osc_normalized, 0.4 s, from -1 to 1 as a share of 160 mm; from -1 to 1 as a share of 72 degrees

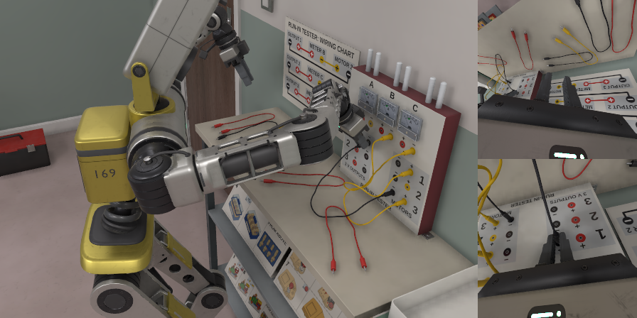R 577 97 162, 58 18 -79, -30 95 0, 10. L 311 387 245, 45 -15 -88, 31 95 0, 23. Base. Camera 111 -972 798, 10 85 -52, 99 -13 -1

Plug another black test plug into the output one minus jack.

[0.034, 0.009, 0.000, 0.006, -0.009, -0.001, 1.00, 0.000, 0.000, 0.000, 0.000, 0.000, 0.000, 0.59, 0.000, 0.000, 0.000]
